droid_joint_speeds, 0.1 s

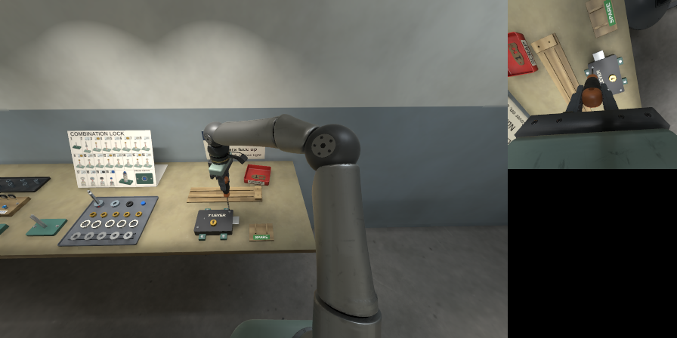R joints 6 45 56 85 -39 71 -21, 541 271 218, 0 -2 -100, -97 23 -1, 31. Torso joints 529. Camera 17 151 749, 76 1 -65, 1 -100 0

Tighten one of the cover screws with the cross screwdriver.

[-0.04, 0.06, -0.05, 0.01, -0.04, -0.07, 0.02, 0.80, 0.000]
